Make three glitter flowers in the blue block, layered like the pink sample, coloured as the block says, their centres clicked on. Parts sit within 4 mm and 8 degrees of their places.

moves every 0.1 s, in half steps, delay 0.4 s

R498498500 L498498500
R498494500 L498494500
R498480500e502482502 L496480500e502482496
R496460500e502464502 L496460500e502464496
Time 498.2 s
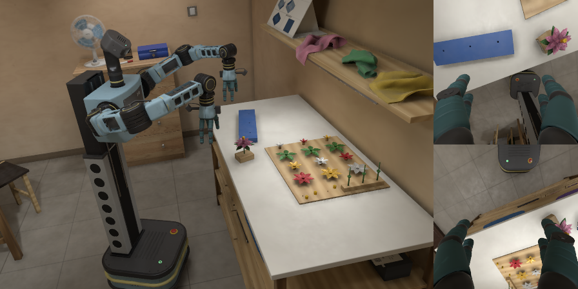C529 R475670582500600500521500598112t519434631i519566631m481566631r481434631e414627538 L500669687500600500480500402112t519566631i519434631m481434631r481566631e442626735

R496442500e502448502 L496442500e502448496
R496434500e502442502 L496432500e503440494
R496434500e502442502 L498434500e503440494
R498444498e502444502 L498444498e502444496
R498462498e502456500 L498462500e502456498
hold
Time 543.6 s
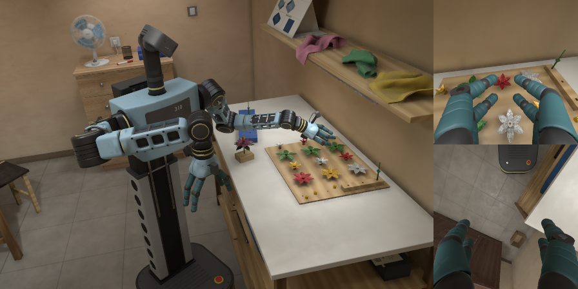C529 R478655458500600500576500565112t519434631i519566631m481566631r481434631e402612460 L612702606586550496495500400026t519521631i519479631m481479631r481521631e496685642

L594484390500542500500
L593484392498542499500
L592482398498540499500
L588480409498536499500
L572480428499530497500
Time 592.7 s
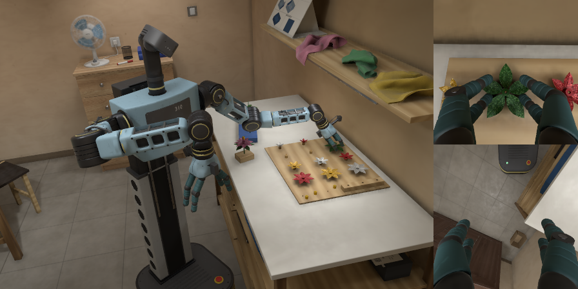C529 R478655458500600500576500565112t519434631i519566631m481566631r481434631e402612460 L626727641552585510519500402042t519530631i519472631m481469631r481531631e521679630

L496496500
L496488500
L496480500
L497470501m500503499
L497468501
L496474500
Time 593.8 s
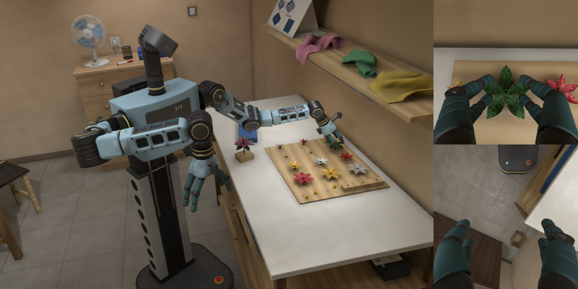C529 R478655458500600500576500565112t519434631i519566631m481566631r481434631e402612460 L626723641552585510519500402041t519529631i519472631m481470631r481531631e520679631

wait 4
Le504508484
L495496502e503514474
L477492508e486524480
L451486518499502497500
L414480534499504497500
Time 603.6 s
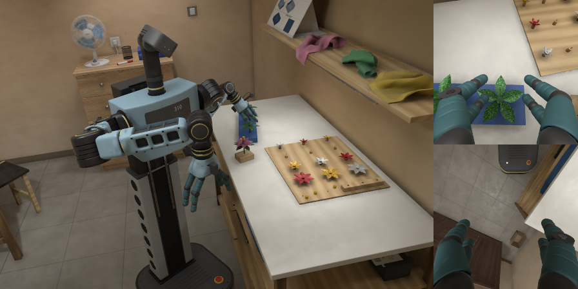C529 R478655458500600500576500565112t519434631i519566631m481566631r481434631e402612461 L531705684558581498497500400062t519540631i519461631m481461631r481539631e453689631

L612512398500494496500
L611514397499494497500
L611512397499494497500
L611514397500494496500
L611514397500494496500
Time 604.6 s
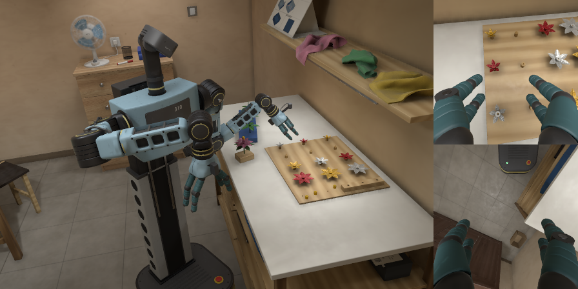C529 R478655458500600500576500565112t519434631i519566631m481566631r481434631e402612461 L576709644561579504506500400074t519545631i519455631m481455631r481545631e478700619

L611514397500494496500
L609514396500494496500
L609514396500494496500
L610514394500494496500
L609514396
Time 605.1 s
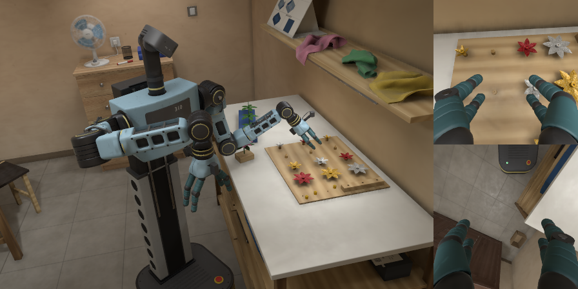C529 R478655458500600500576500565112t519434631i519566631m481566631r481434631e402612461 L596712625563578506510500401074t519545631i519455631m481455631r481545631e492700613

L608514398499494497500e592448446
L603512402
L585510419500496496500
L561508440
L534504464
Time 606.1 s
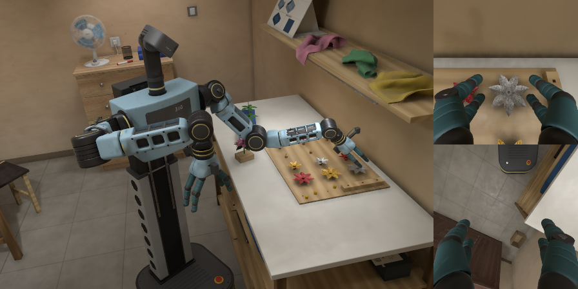C529 R478655458500600500576500565112t519434631i519566631m481566631r481434631e402612460 L635717590565575512518500402074t519545631i519455631m481455631r481545631e524685594

hold
hold
hold
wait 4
L496496500
hold
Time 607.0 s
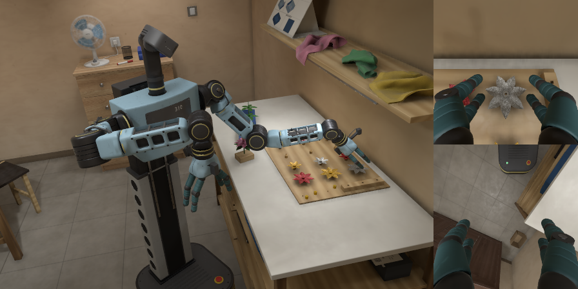C529 R478655458500600500576500565112t519434631i519566631m481566631r481434631e402612461 L636718589565575511517500402074t519545631i519455631m481455631r481545631e524684594

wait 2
L498512499500498500500
L498528499
L498540499
L500540500
L497530501
L497520501t500493500i500506500m500506500r500494500
Lt500487500i500512500m500512500r500488500
L497506501t500488500i500512500m500512500r500488500
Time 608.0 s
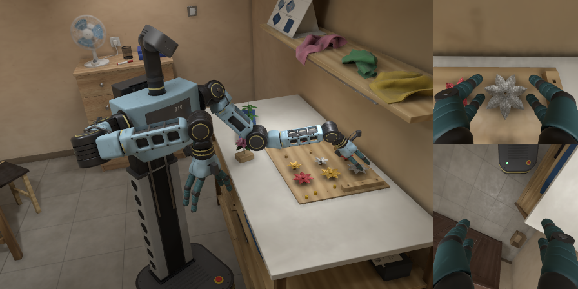C529 R478655458500600500576500565112t519434631i519566631m481566631r481434631e402612461 L636721589565575512518500402074t519545631i519455631m481455631r481545631e524684593

Lt500498500i500504500m500503500r500496500
Lt500499500i500502500m500503500r500497500
Li500501500
Lt500499500
hold
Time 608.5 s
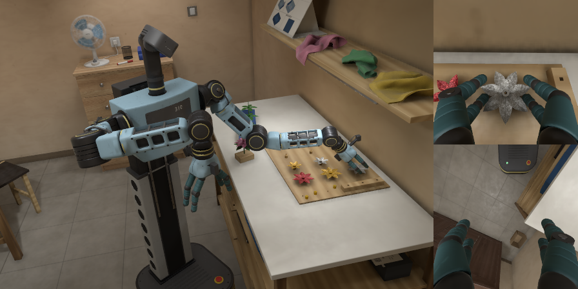C529 R478655458500600500576500565112t519434631i519566631m481566631r481434631e402612461 L636726589565575512518500402052t519533631i519465631m481464631r481536631e524684593

hold
hold
L497496501
L497488501
L497480501
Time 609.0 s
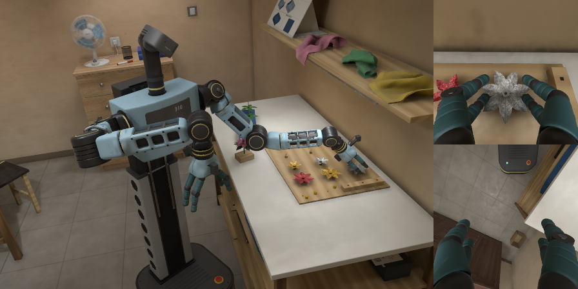C529 R478655458500600500576500565112t519434631i519566631m481566631r481434631e402612460 L636726589565575512518500402051t519534631i519466631m481464631r481536631e524684593

L497470501
L497468501
L497474501
hold
hold
hold
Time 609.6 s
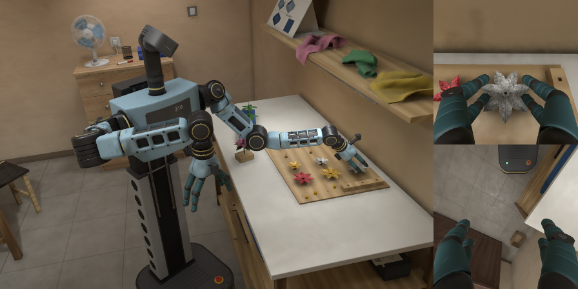C529 R478655458500600500576500565112t519434631i519566631m481566631r481434631e402612461 L636723589565575512518500402051t519534631i519466631m481464631r481536631e524684593

hold
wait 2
L480494519502498501500
L461490540502496501500
L436486569502492501500
L417482591502488501500
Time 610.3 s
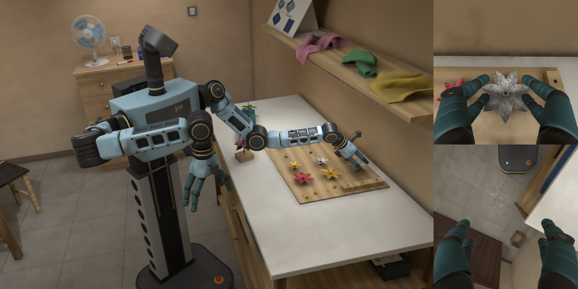C529 R478655458500600500576500565112t519434631i519566631m481566631r481434631e402612461 L636721589565575512518500402051t519534631i519466631m481464631r481536631e524684593

L404480605501486503500e428548547
L400478612501484503500e427544548
L399478613501484503500e427536548
L399480613501484503500
L399478613501484503500
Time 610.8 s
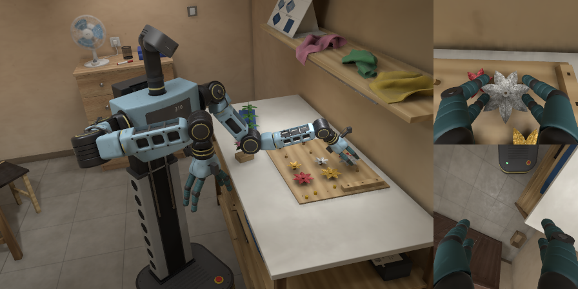C529 R478655458500600500576500565112t519434631i519566631m481566631r481434631e402612461 L626719599564575515522500402051t519534631i519466631m481464631r481536631e517690597

L398478612499484502500
L397478614501484503500e431516537
L398478612501484503500e433512538
L399478613501486503500
L399480613501486503500
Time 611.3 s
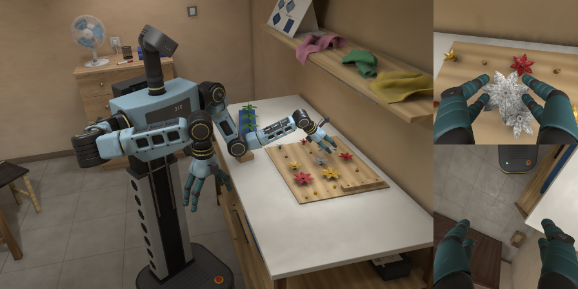C529 R478655458500600500576500565112t519434631i519566631m481566631r481434631e402612461 L605715624561576521533500405051t519534631i519466631m481464631r481536631e500698607

L399478613501486503500
L397480614501484503500e442500529
L397478614499484502500e444498530
L397478614499484502500e446496531
L398478612499484502500e451494530
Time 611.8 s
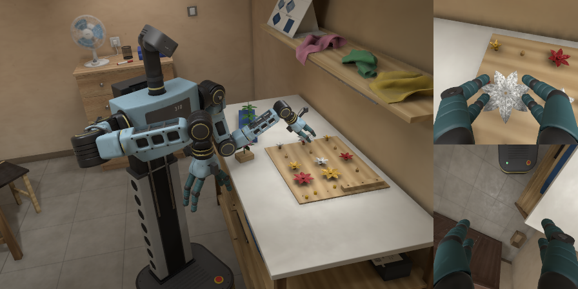C529 R478655458500600500576500565112t519434631i519566631m481566631r481434631e402612460 L588711643558577526540500408051t519534631i519466631m481464631r481536631e489700612

L398478612501484503500e454492529
L398478612501484503500e457490531
L398478612501484503500e460488530
L398478612499484502500e463486532
L398478612499486502500e464484535
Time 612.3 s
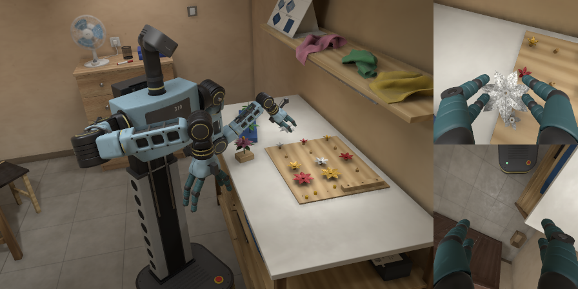C529 R478655458500600500576500565112t519434631i519566631m481566631r481434631e402612461 L566707667554578532550500414051t519534631i519466631m481464631r481536631e476699619

L398480612499486502500e468482537
L399478613502486501500e469480538
L399478613502484501500e471478539
L398480612502484501500
L399484611499484502500
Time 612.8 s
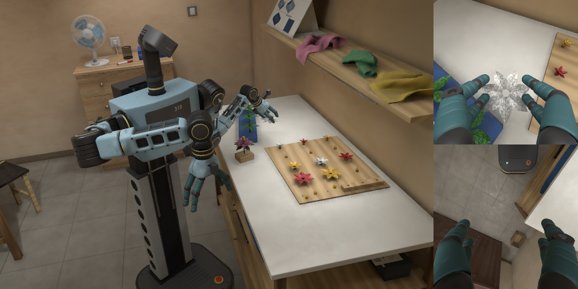C529 R478655458500600500576500565112t519434631i519566631m481566631r481434631e402612461 L548703687551579536558500418051t519534631i519466631m481464631r481536631e470697624

L398490612499484502500
L398498612499484502500
L398502612499484502500
L400504609502486501500
L403504604502486501500
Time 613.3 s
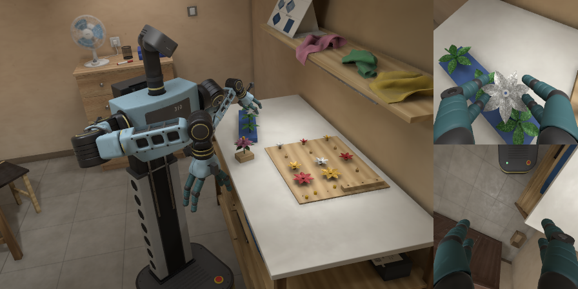C529 R478655458500600500576500565112t519434631i519566631m481566631r481434631e402612461 L527700712546579540566500425051t519534631i519466631m481464631r481536631e464692634

L420504586502488501500
L440502562502490501500
L463502537
hold
hold
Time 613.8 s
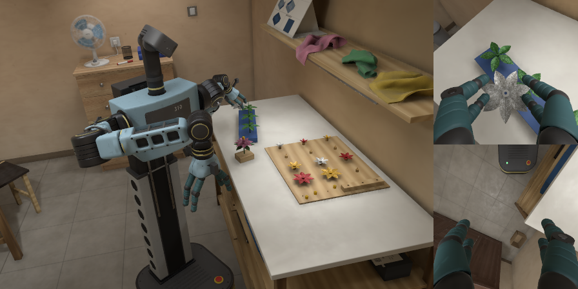C529 R478655458500600500576500565112t519434631i519566631m481566631r481434631e402612461 L508700733542580544573500431051t519534631i519466631m481464631r481536631e460685642

hold
hold
hold
hold
hold
hold
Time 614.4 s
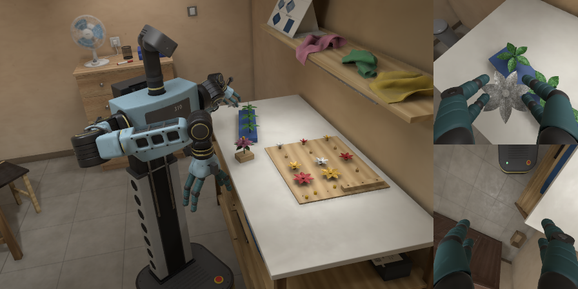C529 R478655458500600500576500565112t519434631i519566631m481566631r481434631e402612461 L503700737540580545574501433051t519534631i519466631m481464631r481536631e460683644

hold
hold
hold
hold
L500500500
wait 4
L515500513498500499500
L535498527
L561500546
L581500560
L593500566
L594500565
L578498553
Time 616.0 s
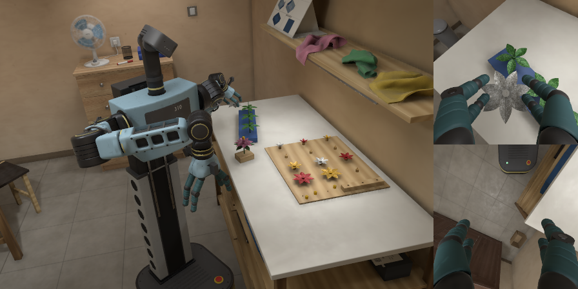C529 R478655458500600500576500565112t519434631i519566631m481566631r481434631e402612461 L506701739540580545574500433051t519534631i519466631m481464631r481536631e461682646

L555498538
L531500522
hold
L503502504
L499504502
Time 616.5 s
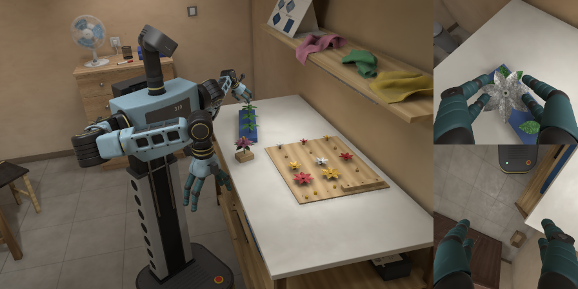C529 R478655458500600500576500565112t519434631i519566631m481566631r481434631e402612461 L524701752540580544574499433051t519534631i519466631m481464631r481536631e476672658

L497508501
L498510499
L498514499
L498520499
L497530501
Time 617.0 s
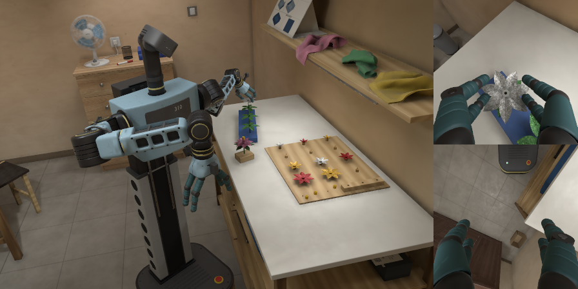C529 R478655458500600500576500565112t519434631i519566631m481566631r481434631e402612461 L527702754540580545574500433051t519534631i519466631m481464631r481536631e477671659

L497538501
L498536499
L498530499
hold
hold
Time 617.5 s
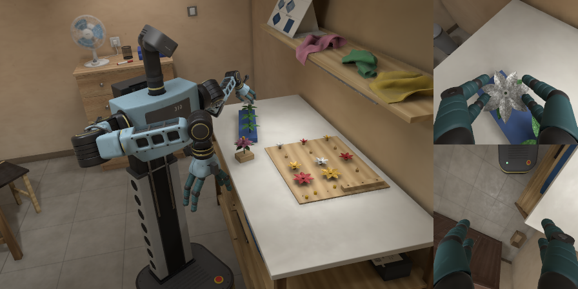C529 R478655458500600500576500565112t519434631i519566631m481566631r481434631e402612461 L527706754540580545574500433051t519534631i519466631m481464631r481536631e478672658

hold
hold
L497500501
hold
hold
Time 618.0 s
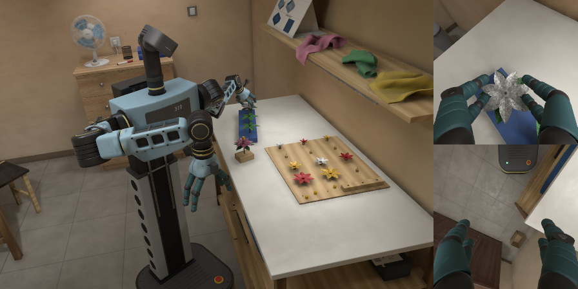C529 R478655458500600500576500565112t519434631i519566631m481566631r481434631e402612461 L527711754540580545574500433051t519534631i519466631m481464631r481536631e478673657

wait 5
L498498499t500501500i500499500m500502500r500498500
L498494499t500504500i500496500m500499500r500501500
L498492499t500507500i500493500m500495500r500504500
L499486497t500507500i500493500m500494500r500506500
L501474487500504500500t500505500
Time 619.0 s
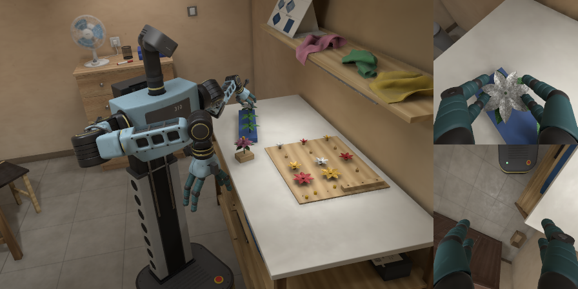C529 R478655458500600500576500565112t519434631i519566631m481566631r481434631e402612461 L527711754540580545574500433051t519534631i519466631m481464631r481536631e478673658

L506462469500508500500r500503500
L517462434501516498500
L525468399501526498500
L532474374499532497500
L535478361498536499500
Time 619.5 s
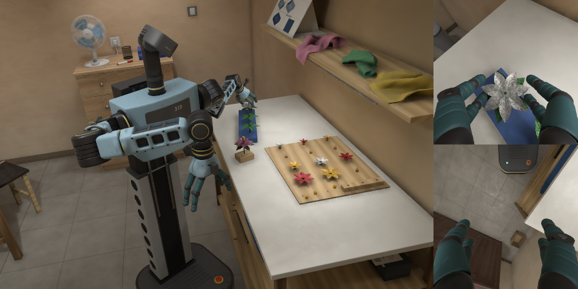C529 R478655458500600500576500565112t519434631i519566631m481566631r481434631e402612461 L527709753540580545574500433066t519541631i519459631m481459631r481541631e478673658

L538480356498538499500
L538484356498538499500t500503500i500496500m500497500r500503500
L538492356499540497500
L536500355499540497500i500497500
L537510353497540498500
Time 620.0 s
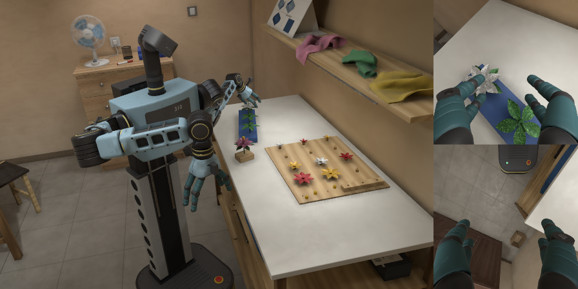C529 R478655458500600500576500565112t519434631i519566631m481566631r481434631e402612461 L532703735547579539563501423067t519542631i519458631m481458631r481542631e472682649

L536514355497538498500
L538516356497538498500
L538516356499538497500
L538518356499540497500
L536518355498540499500
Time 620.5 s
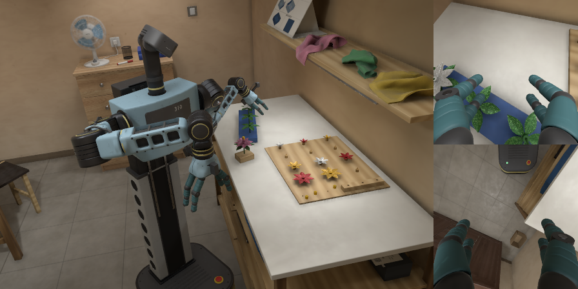C529 R478655458500600500576500565112t519434631i519566631m481566631r481434631e402612461 L540702704557579525540501408073t519545631i519455631m481455631r481545631e466692635

L536518355497540498500
L536516355497538498500
L538516356497538496500
L537516358499538497500
L535518357498538499500
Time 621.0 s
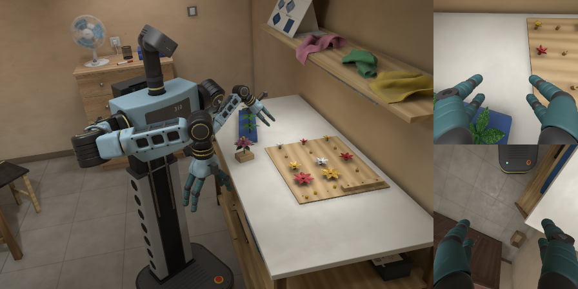C529 R478655458500600500576500565112t519434631i519566631m481566631r481434631e402612461 L547705679561578512518501402074t519545631i519455631m481455631r481545631e463696625

L535518357498538499500
L536518355497538498500
L536516355497540498500
L536516355497540498500
L535516357498538499500
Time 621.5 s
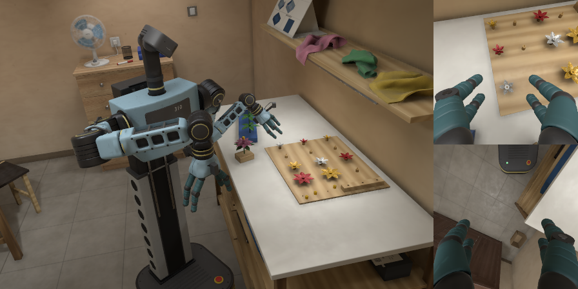C529 R478655458500600500576500565112t519434631i519566631m481566631r481434631e402612461 L555709647563578495491501400074t519545631i519455631m481455631r481545631e461698614

L535516357497538498500
L535516357499538497500
L535516357497538496500
L535518357498538499500
L534516358497538498500
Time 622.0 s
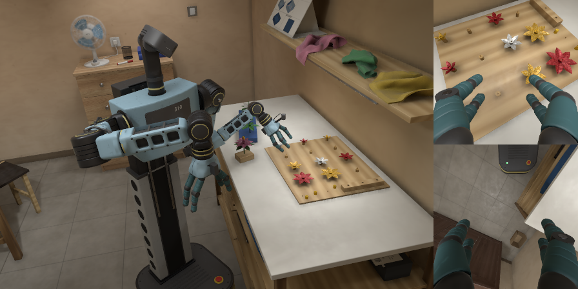C529 R478655458500600500576500565112t519434631i519566631m481566631r481434631e402612461 L562712619560577479466500406074t519545631i519455631m481455631r481545631e463700608

L533516365498536499500
L526512388498530499500
L519508417498522499500
L509504452498514499500
L504502477
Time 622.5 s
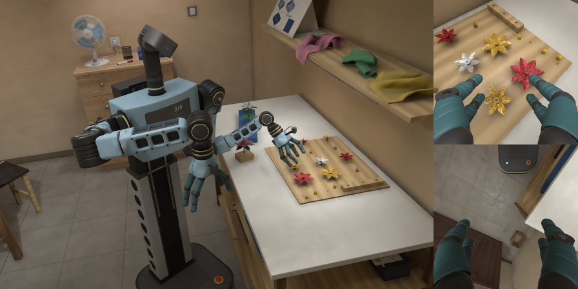C529 R478655458500600500576500565112t519434631i519566631m481566631r481434631e402612461 L569716593554576465446500416074t519545631i519455631m481455631r481545631e468701604

hold
hold
hold
hold
hold
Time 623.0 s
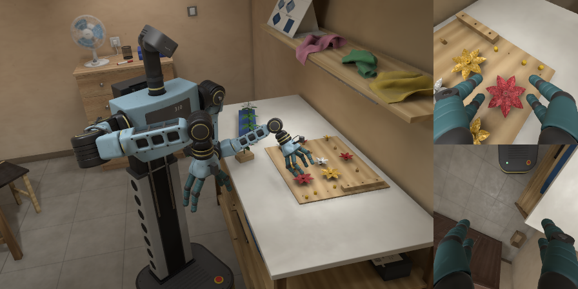C529 R478655458500600500576500565112t519434631i519566631m481566631r481434631e402612461 L573717577549576457435500424074t519545631i519455631m481455631r481545631e474702601

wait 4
L499514502
L499528502501500498500
L499542502
L497542501
L497534501
L497522501t500494500i500506500m500505500r500494500
L499512502t500488500i500512500m500511500r500488500
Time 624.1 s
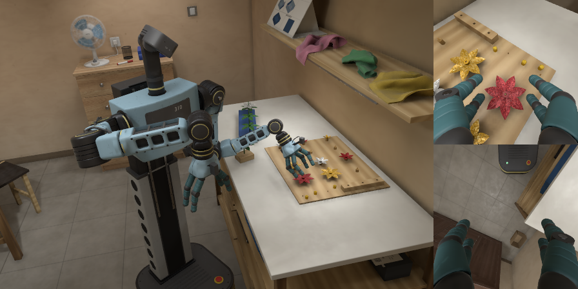C529 R478655458500600500576500565112t519434631i519566631m481566631r481434631e402612461 L573720577549576457434500425074t519545631i519455631m481455631r481545631e473702601

L499506502t500488500i500512500m500511500r500488500
Lt500495500i500505500m500510500r500495500
Lt500496500i500505500m500499500r500501500
Lt500498500m500503500r500496500
hold
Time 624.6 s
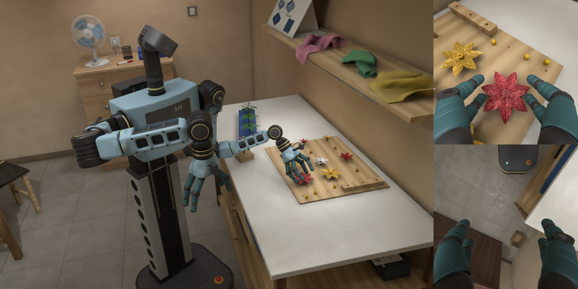C529 R478655458500600500576500565112t519434631i519566631m481566631r481434631e402612461 L573726577550575457434500425058t519537631i519462631m481461632r481538631e471702601

Lm500504499
hold
Lr500496499
hold
L497490501m500503500
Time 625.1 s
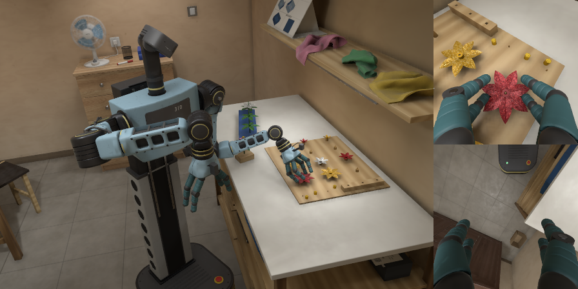C529 R478655458500600500576500565112t519434631i519566631m481566631r481434631e402612461 L573726577550575457434500425047t519532631i519468631m481463632r481536631e471701601

L497480501
L497472501
L499470502
L499476502
hold
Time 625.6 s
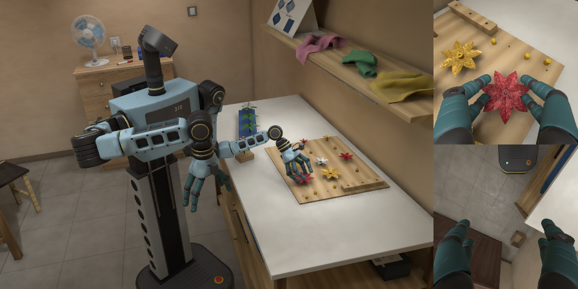C529 R478655458500600500576500565112t519434631i519566631m481566631r481434631e402612461 L573725577550575457434500425047t519532631i519469631m481463631r481536631e471702601

hold
hold
hold
L491496525500498500500
L482492552500494500500
